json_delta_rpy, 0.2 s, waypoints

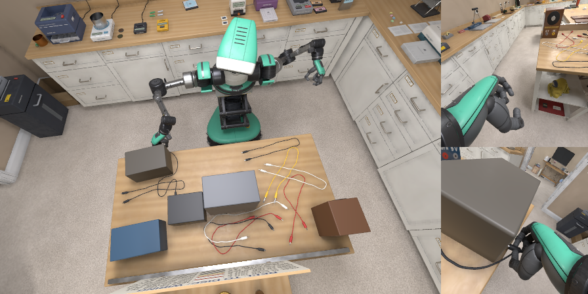R 543 -509 27, 23 5 -97, 19 -98 0, 0, tips 15 36 105, 19 56 108, 7 45 62, -10 43 56, -22 42 51. L 255 452 130, 26 -39 -88, -82 -57 1, 17, tips 17 -24 107, 17 -69 108, 6 -43 74, -10 -40 66, -21 -40 59. Base. Camera 1086 -151 1110, -43 0 -90, 10 99 -5

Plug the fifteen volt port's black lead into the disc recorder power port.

{"right": {"position": {"x": -24.9, "y": -7.1, "z": 1.1}, "rotation": {"roll": 1.0, "pitch": -5.7, "yaw": 1.3}, "thumb": {"thumb_x": 5.1, "thumb_y": 21.2, "thumb_z": -14.4}, "index": {"index_x": 5.1, "index_y": -21.9, "index_z": -17.0}, "middle": {"middle_x": 0.0, "middle_y": 0.0, "middle_z": -0.1}, "ring": {"ring_x": -0.1, "ring_y": 0.3, "ring_z": -0.3}, "little": {"little_x": 0.4, "little_y": 0.0, "little_z": 0.0}}, "left": {"position": {"x": -0.1, "y": 0.6, "z": 0.0}, "rotation": {"roll": 0.8, "pitch": 0.3, "yaw": -0.3}, "thumb": {"thumb_x": 0.2, "thumb_y": -0.5, "thumb_z": -0.3}, "index": {"index_x": -0.1, "index_y": 0.3, "index_z": 0.0}, "middle": {"middle_x": 0.0, "middle_y": 0.0, "middle_z": -0.4}, "ring": {"ring_x": 0.0, "ring_y": 0.0, "ring_z": -0.9}, "little": {"little_x": 0.5, "little_y": 0.0, "little_z": -1.2}}}
